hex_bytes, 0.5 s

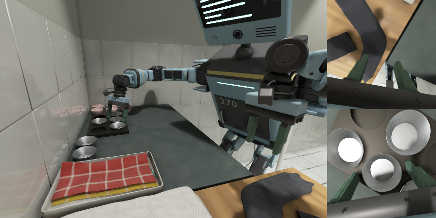R -255 320 810, -12 96 -23, -90 -1 43, 99. L 259 195 349, 0 100 0, -51 0 86, 55. Base. Camera 357, 1 30 95, 100 -3 0

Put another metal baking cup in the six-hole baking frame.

9D876F68C7FF84C81119580080080080080080080A800800800
